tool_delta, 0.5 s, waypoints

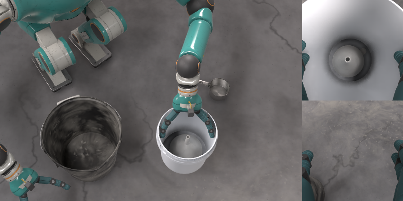R -303 1496 349, 61 64 -46, -60 -1 -80, 126, tips 0 -75 146, 12 74 147, -12 74 147. L 124 1442 566, 2 80 -60, -100 0 -4, 126, tips 0 77 143, 12 -80 143, -12 -79 143. Camera 1829, 1 90 43, 100 -1 0

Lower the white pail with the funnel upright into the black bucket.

R500500500i500500500m500500500 L553590452486500520500t500514493i500489494m500490494
